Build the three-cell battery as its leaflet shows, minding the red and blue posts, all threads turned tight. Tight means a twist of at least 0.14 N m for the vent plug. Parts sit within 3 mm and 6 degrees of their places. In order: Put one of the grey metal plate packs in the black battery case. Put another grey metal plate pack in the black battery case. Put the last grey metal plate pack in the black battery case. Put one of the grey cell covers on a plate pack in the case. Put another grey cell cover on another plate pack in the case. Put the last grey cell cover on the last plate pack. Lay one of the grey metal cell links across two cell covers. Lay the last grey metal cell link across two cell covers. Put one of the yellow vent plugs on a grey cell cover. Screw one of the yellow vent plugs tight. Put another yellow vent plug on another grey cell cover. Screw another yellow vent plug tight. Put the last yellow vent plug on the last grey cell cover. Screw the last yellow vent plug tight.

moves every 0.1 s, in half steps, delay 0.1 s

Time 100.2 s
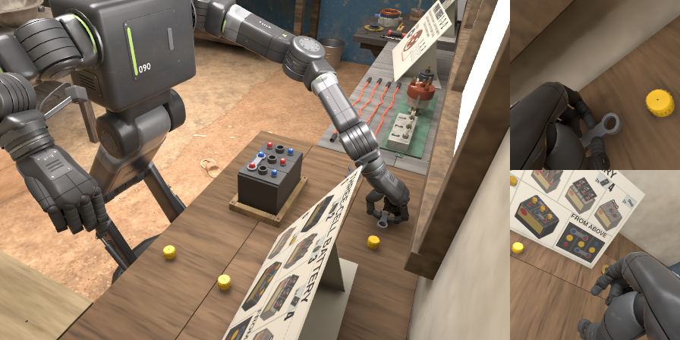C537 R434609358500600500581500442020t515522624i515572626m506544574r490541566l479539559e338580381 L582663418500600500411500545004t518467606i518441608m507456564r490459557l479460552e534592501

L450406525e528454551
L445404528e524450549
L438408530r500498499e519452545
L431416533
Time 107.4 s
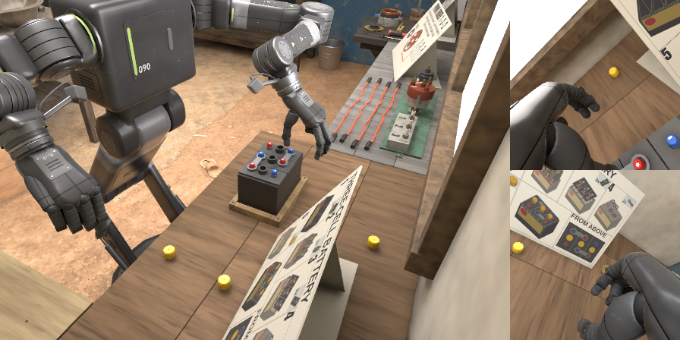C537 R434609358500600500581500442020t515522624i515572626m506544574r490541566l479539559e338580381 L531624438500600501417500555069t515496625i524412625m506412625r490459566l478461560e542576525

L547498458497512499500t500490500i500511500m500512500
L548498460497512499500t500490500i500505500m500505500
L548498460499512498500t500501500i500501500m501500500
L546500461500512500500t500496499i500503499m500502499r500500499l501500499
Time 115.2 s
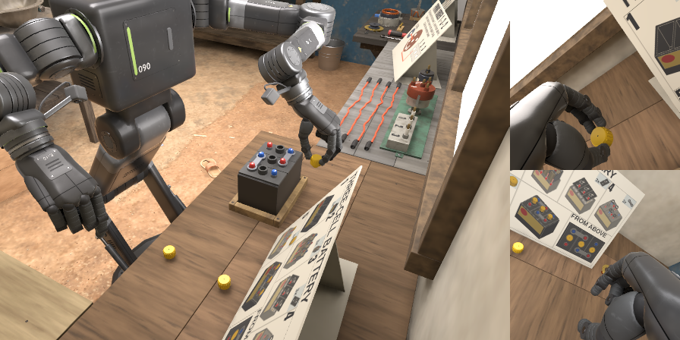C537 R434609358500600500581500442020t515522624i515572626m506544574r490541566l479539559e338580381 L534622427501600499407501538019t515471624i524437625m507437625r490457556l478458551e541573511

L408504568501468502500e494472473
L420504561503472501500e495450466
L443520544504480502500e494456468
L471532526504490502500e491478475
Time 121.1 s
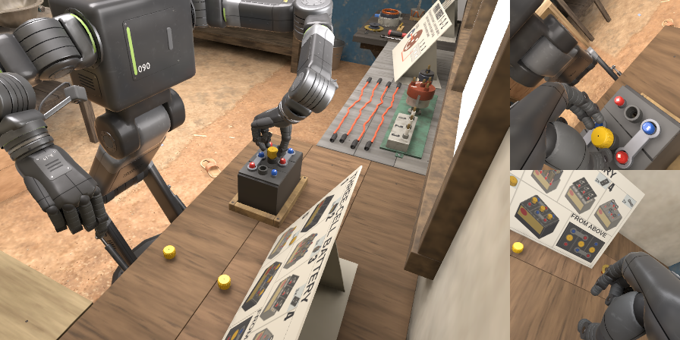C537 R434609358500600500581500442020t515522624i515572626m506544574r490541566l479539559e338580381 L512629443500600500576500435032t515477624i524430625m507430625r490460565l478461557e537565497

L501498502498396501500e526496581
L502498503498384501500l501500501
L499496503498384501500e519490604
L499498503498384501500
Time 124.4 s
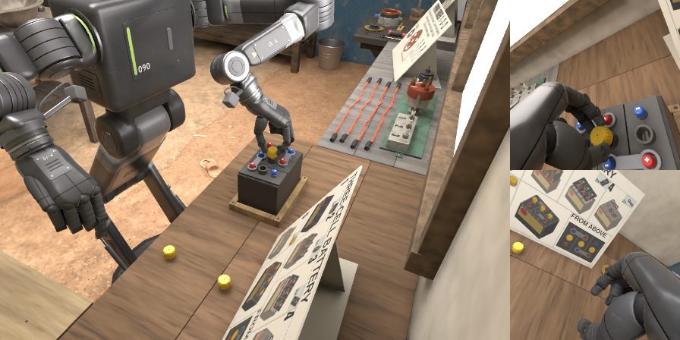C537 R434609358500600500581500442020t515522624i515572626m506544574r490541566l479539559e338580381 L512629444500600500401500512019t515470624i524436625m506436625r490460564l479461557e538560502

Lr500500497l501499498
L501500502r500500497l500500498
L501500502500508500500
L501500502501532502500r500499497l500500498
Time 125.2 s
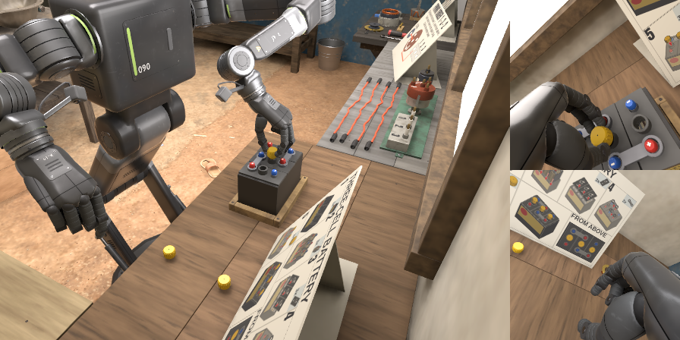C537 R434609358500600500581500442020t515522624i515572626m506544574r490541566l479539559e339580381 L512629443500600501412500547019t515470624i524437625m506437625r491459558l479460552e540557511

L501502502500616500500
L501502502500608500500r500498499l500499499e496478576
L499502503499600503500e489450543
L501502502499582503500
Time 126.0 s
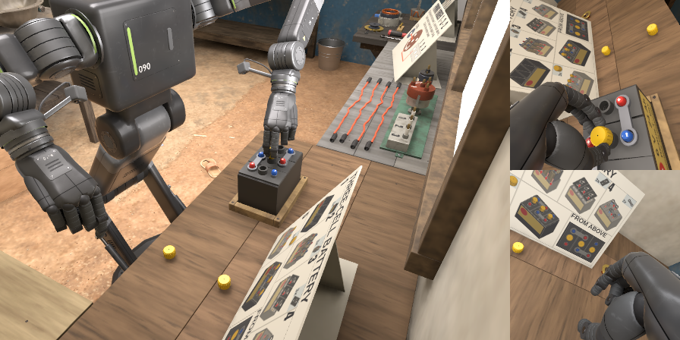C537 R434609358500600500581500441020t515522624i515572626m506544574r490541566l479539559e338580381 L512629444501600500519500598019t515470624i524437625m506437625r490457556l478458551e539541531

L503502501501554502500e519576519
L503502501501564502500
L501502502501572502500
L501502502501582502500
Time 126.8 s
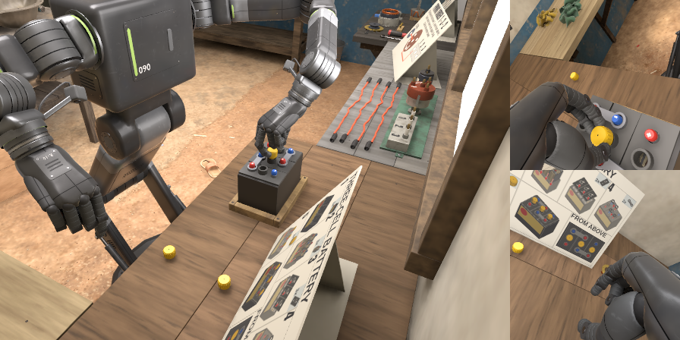C537 R434609358500600500581500441020t515522624i515572626m506544574r490541566l479539559e338580381 L512629443501600499593499536018t516470624i524437625m506437625r490457556l478458551e543563524

L499502503502618499500t499484495m500507497e478502395
L499502503502618499500
L501502502502618499500e468498406
L501500502503592501500
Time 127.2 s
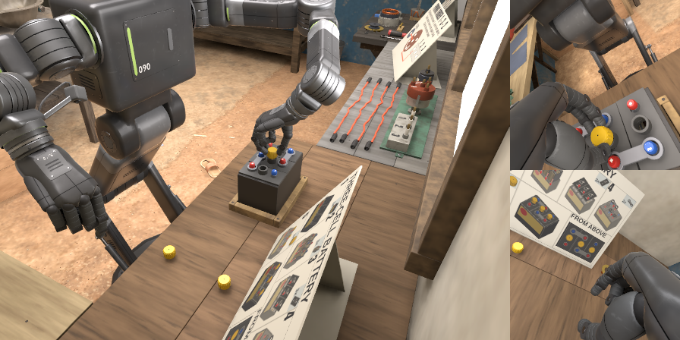C537 R434609358500600500581500442020t515522624i515572626m506544574r490541566l479539559e338579381 L512629443500600499590499457019t516470624i524437625m507437625r490457556l478458551e539565504

L501500502503550501500
hold
hold
hold
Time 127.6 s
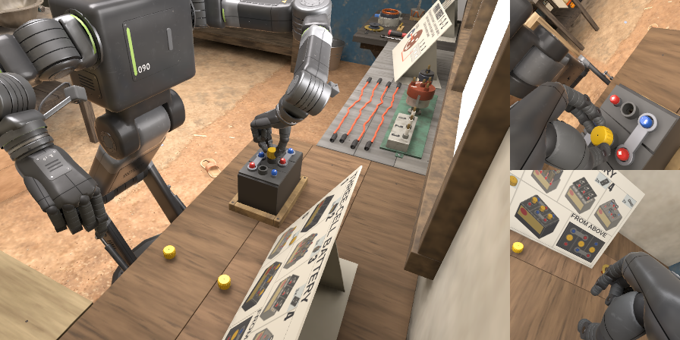C537 R434609358500600500581500442020t515522624i515572626m506544574r490541566l479539559e339579381 L512629443499600500564500423019t516470624i524437625m507437625r490457556l478458551e536565495

Lt499488497i499506498m500506498
L499498503t500496499i500502499m500502499
L499498503499494498500t500501500i500499500m500499500
L501498502499486498500t500501500i500498500
L501498502500468500500t500501500i500498500m500498500e507498519
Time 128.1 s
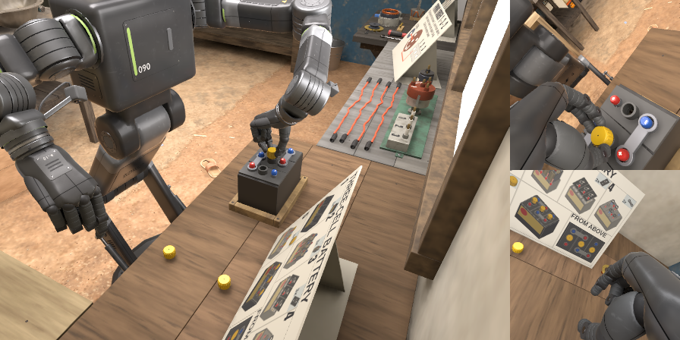C537 R434609358500600500581500442020t515522624i515572626m506544574r490541566l479539559e338580381 L512629443500600500565500424021t515472624i524436625m507436625r490457556l478458551e536565495

L501498502500448500500t500502500i500498500m500498500
L502498503500420500500t500504500i500496500m500496500e520498554
L500498504500398500500t500503500i500497500r500501501l500500501
L502498503498386501500m500497500r500502504l500502504e525496595
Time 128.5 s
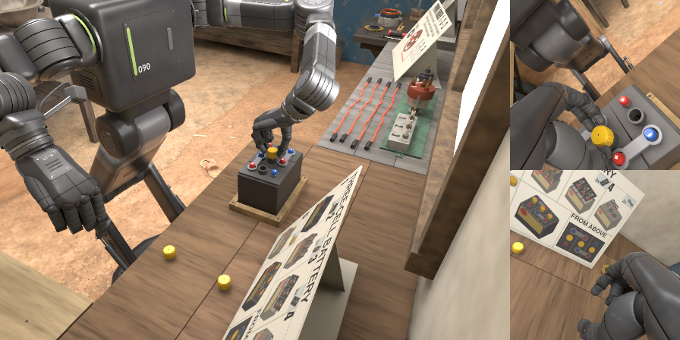C537 R434609358500600500581500442020t515522624i515572626m506544574r490541566l479539559e338579381 L512629443501600500587500451026t515474624i524433625m507433625r490457556l478458551e538565502

L499498503498384501500l501503504
L501498502498384501500r500502506l500501503e514484603
L499496503498386501500i499499500r500500504l500500502
L501496502498396501500r500500504l500500502e501464580
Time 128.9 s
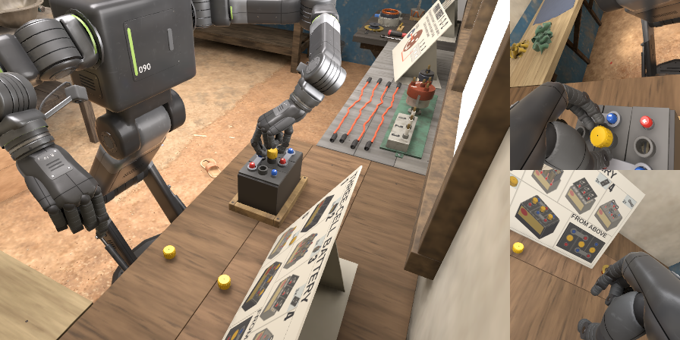C537 R434609358500600500581500442020t515522624i515572626m506544574r490541566l479539559e338580381 L512629443501600501596499528030t515476624i524431625m507430625r490459560l478460555e542564521

L498498501498406501500r500500502e494444554
L500498500499418498500r500500502l500500502
L499500503499432498500r500500502
L501496502497448499500l501500502e485434495
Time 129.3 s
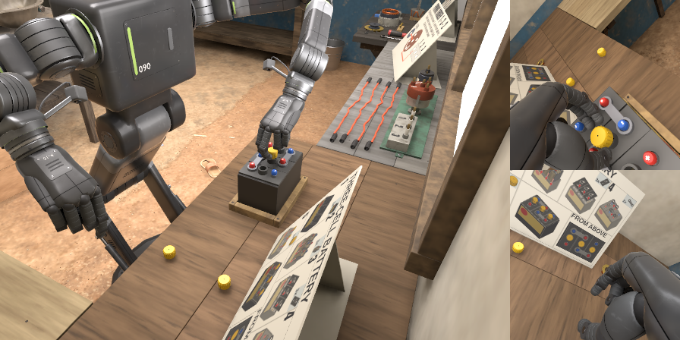C537 R434609358500600500581500441020t515522624i515572626m506544574r490541566l479539559e338580381 L512629443500600501563499577031t515476624i523430625m507430625r490459564l478460556e542554532

L501500502498454501500
L501498502501454502500e488452489
L499500503501452502500l500501501e498494501
L499500503500446500500
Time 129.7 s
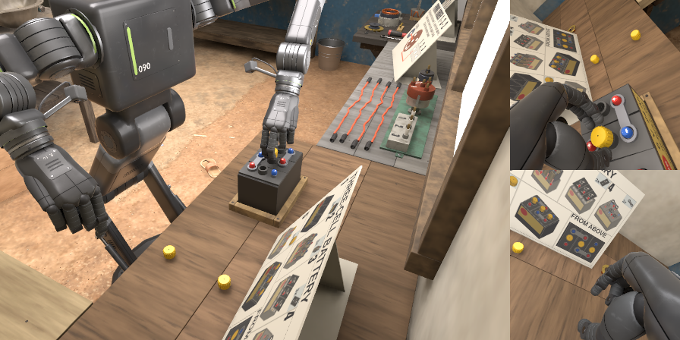C537 R434609358500600500581500442020t515522624i515572626m506544574r490541566l479539559e338579381 L512629444500600500526500596031t515476624i523430625m507430625r490459566l479460559e539541531

L503498501500442500500l500500501
L504498500499438498500
L503498501500426500500
L500500500500406500500e507532448
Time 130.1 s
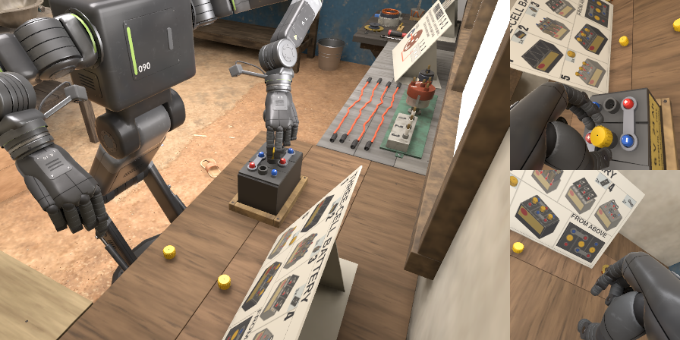C537 R434609358500600500581500442020t515522624i515572626m506544574r490541566l479539559e338579381 L512629444500600501488499599031t515476624i523430625m507430625r490459566l479461560e541548532

L502498499499392498500
L502498499499384498500e495520392
L500498500500382500500e487518383
Re500504500 L500500500500382500500
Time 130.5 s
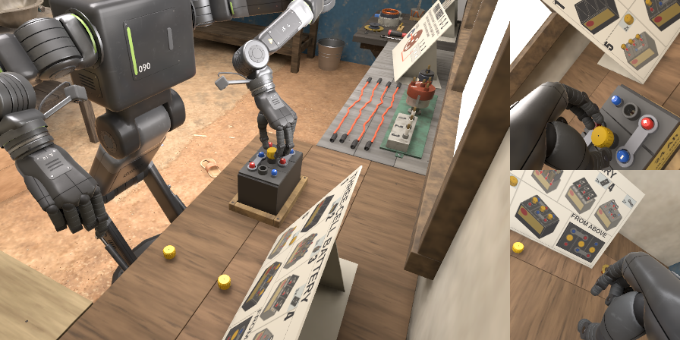C537 R434609358500600500581500441020t515522624i515572626m506544574r490541566l479539559e338579381 L512629444500600500427500568031t515476624i523430625m507430625r490459566l479461560e541554519

L501502502502406499500t500495500i500504500m500505500e477520408
L500504504504452500500
R502494503500500500500 L501496502502484499500m500505500
L500500504t500501500i500504500m500505500
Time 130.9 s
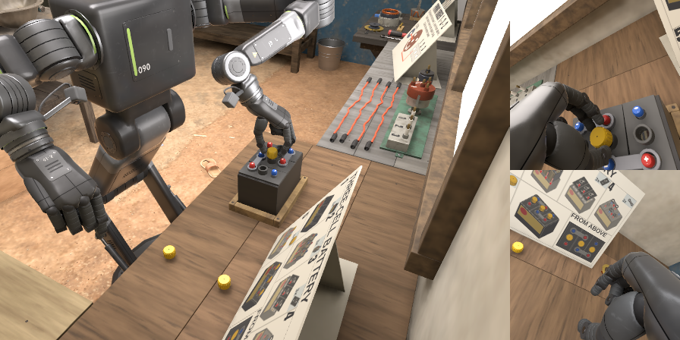C537 R434609357500600500581500441020t515522624i515572626m506544574r490541566l479539559e339580381 L512629443500600500401500513025t515473624i523433625m507434625r490459566l479461560e538558502

Lm500503500
Li500504501m499500500
Li500504501
Lt500499500i500501500m500501500
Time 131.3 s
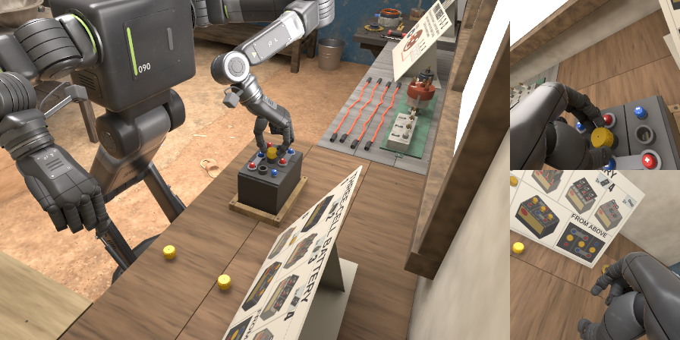C537 R434609358500600500581500441020t515522624i515572626m506544574r490541566l479539559e339580381 L512629444500600500401500512023t515474624i523437625m507436626r490459566l479461560e538557502

Lt500493498i500502498m500505498l500500499
Lt501489498i499504498m500506498r500500497l501500497
Lt500491498
Lt500491498i499505499m500506498r500500497l501500497
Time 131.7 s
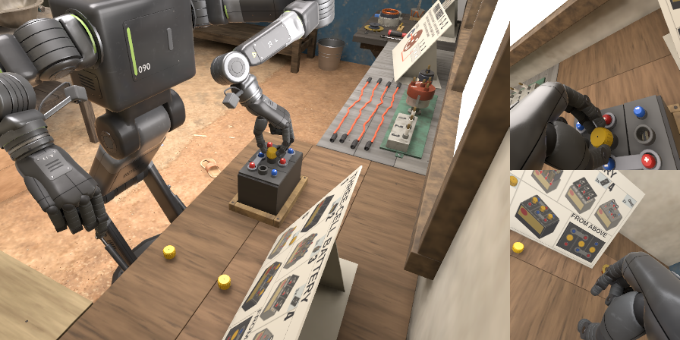C537 R434609358500600500581500441020t515522624i515572626m506544574r490541566l479539559e339580381 L512629444500600500401500512020t515472624i524437625m506437625r490459565l479461559e538558502

L501500502t500489497i499506498r500500497l501500498
Lt501489497l500500498
L501500502500516500500m499507497r500500497l500500498
L501500502500542500500t501488497l500500498
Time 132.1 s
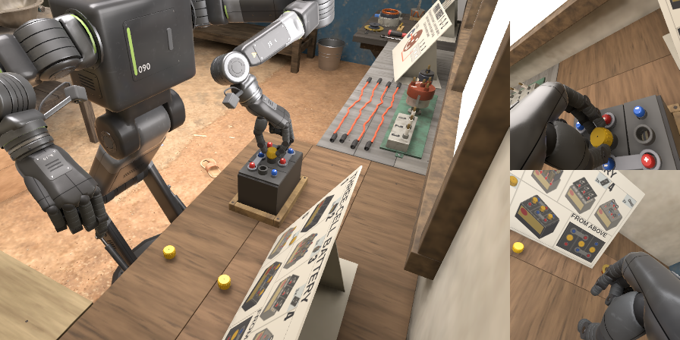C537 R434609358500600500581500441020t515522624i515572626m506544574r490541566l479539559e339580381 L512629443500600500401500512019t515472624i523438625m506437625r490459561l479461555e538558502

L501500502500570500500r500499497l500499498e514484560
Re498500501 L502502503501594502500l500499498
L502500503501610502500t500487497r500499498l500499498
L502500503498618501500t500485496i500507498m500507498r499499498e511482617
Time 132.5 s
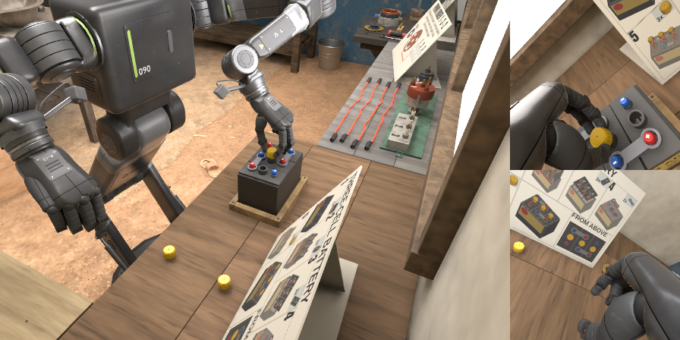C537 R434608358500600500581500441020t515522624i515572626m506544574r490541566l479539559e339581380 L512629443500600501420499560019t516472624i523438625m506438625r490459558l479460552e540555512

L502502503498612501500t499484495l500499499
L502502503498600501500r499499499
L501502502499590503500m500508497r500499499e489456531
L501502502499574503500i498508498e484438501
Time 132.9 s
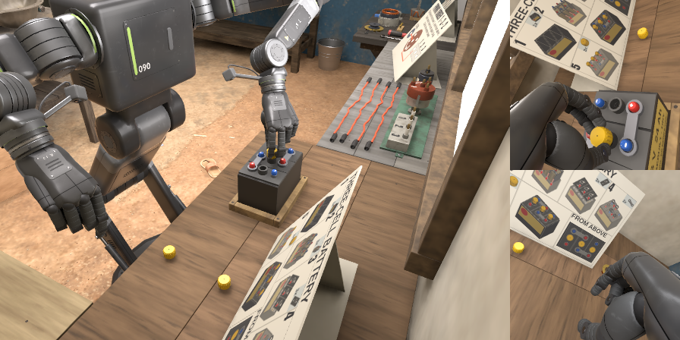C537 R434609358500600500581500441020t515522624i515572626m506544574r490541566l479539559e338580381 L512630444501600501483499599018t516471624i524438625m506437625r490458556l478459551e541551531

L503500501498554501500
L503500501500542500500
L503500501500538500500
L504500500500538500500e506514501
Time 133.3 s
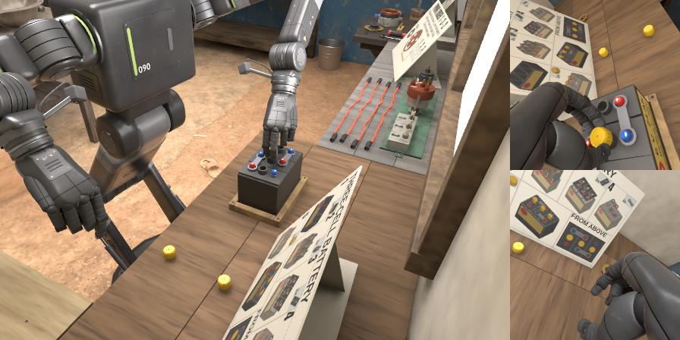C537 R434609358500600500581500441020t515522624i515572626m506544574r490541566l479539559e338580381 L512629444501600500521499598018t516471624i523438625m506438625r490457556l478459551e538539530

L503502501500540500500
L504502502500554500500e526592529
L502502503500568500500
L502500503499576503500
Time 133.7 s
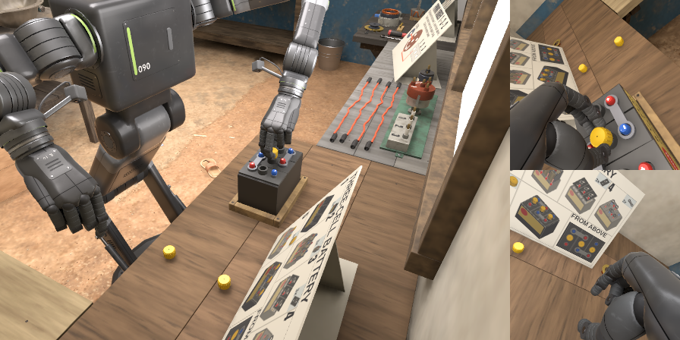C537 R434609358500600500581500441020t515522624i515572626m506544574r490541566l479539559e338580381 L512630443501600500546499589018t516471624i523438625m506438625r490457556l478459551e540547532

L501502502501590502500e508562461
L501502502500606500500
L500502500500614500500e497530410
L500502500500618500500
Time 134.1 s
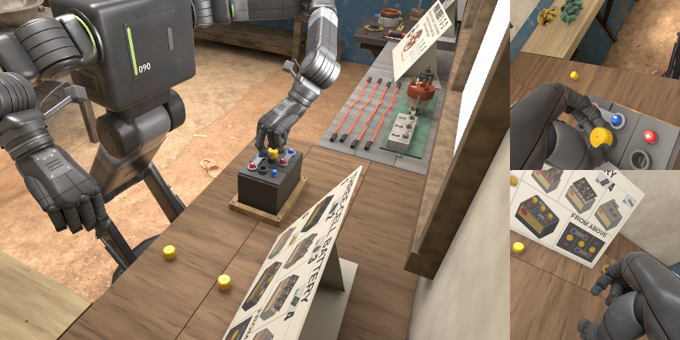C537 R434609358500600500581500441020t515522624i515572626m506544574r490541566l479539559e338580381 L512630444500600500593500537018t516471624i523438625m506438625r490457556l478459551e543561526

L500500500500618500500e481508393
L501500502500618500500
L501502502501618497500e471500402
L500502500501612497500t498485496
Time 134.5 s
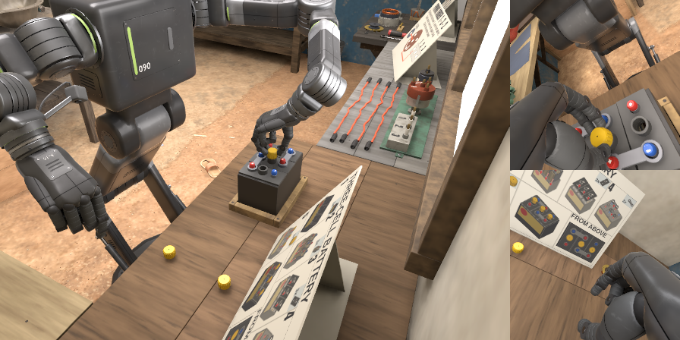C537 R434609358500600500581500441020t515522624i515572626m506544574r490541566l479539559e338579381 L512630444499600499591501459018t516471624i523438625m506438625r490457556l478459551e540564506

L500500500501578497500
L500500500501534497500
L501500502501508497500
hold
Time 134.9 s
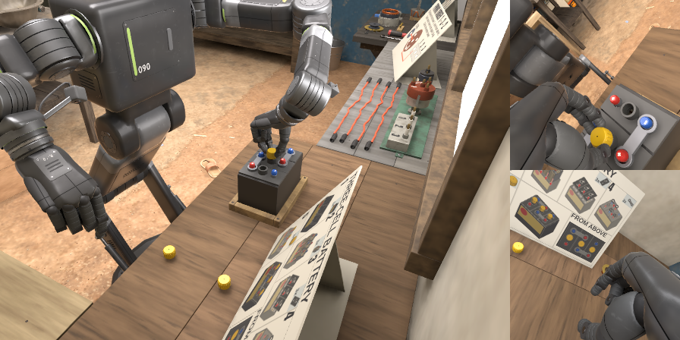C537 R434609358500600500581500441020t515522624i515572626m506544574r490541566l479539559e339580381 L512630444499600500565500424019t515471624i523438625m506438625r490457556l478459551e536565495

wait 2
Lt499491498i500504499m500505498
L501498502t500499500i500501500m500501500
L501498502500494500500t500501500i500499500m500499500
L501496502500486500500t500501500i499498500m500498500e503492508
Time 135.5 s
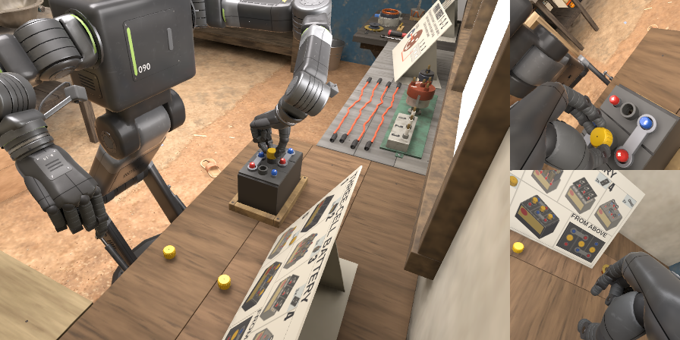C537 R434609358500600500581500441020t515522624i515572626m506544574r490541566l479539559e339580381 L512630444500600500564500424019t515472624i524438625m506438625r490457556l478459551e536564495

L501498502500468500500t500502500i499498500m500498500
L501498502500448500500t500503500i500498500m500498500
L501500502500420500500t500504500i500494500m500495500r500502502l500501502e521506555
L502498503500398500500t500502500r500502506l501502505
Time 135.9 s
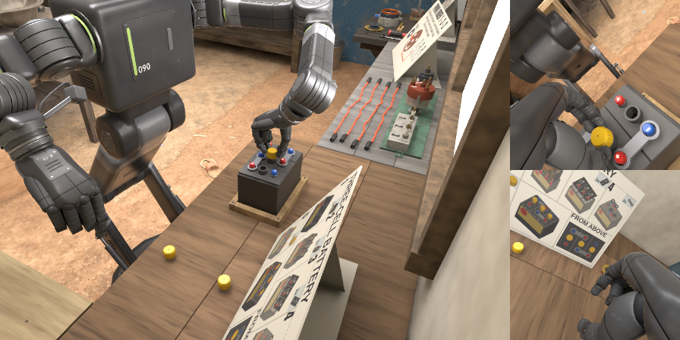C537 R434609358500600500581500441020t515522624i515572626m506544574r490541566l479539559e339580381 L512629443500600500575500434024t515474624i523435626m506435626r490457556l478459551e537564498

L502498503500388500500i500497500r500500505l500501504e524490594
L500498504498386501500r500500503
L501496502497386499500r500500502l500500502
L499500503497384499500r500500502e508476597
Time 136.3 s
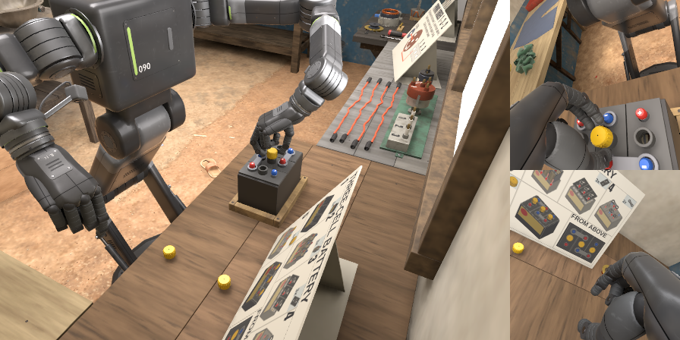C537 R434608358500600500581500441020t515522624i515572626m506544574r490541566l479539559e338579381 L512629443500600501600500507031t515477624i523430626m506430626r490459561l478460555e542563515

L500498500498394501500r500500502
L501498502498404501500r500500502l500500502e494446554
L501498502500418500500r500500502
L499496503499438498500e488432510
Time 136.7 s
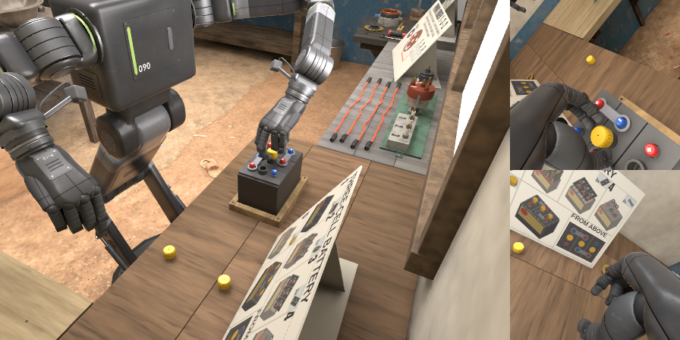C537 R434609358500600500581500441020t515522624i515572626m506544574r490541566l479539559e338580381 L512630443500600501568499573031t515477624i523430626m506430626r490459564l478460557e542557531

L498498501498452501500r500501501l501500501e485434491
L501498502498458501500r500501501
L501500502500460500500e479432475
L499498503500460500500e486464483
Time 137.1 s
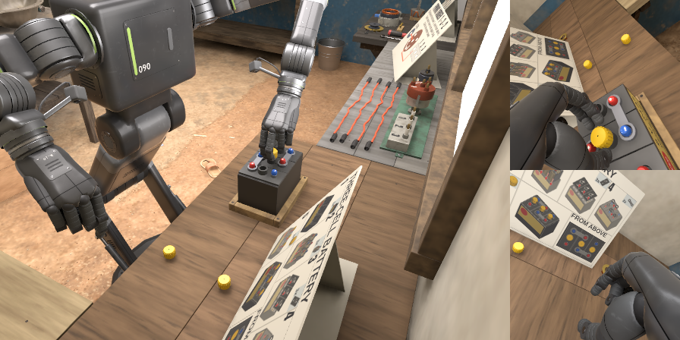C537 R434609358500600500581500441020t515522624i515572626m506544574r490541566l479539559e338580381 L512630443500600500536500593031t515477624i523430626m506430626r490460565l479460559e539543531

L498500504501454502500e507520515
L502500503500444500500
L506500501499436498500
L506496498499426498500
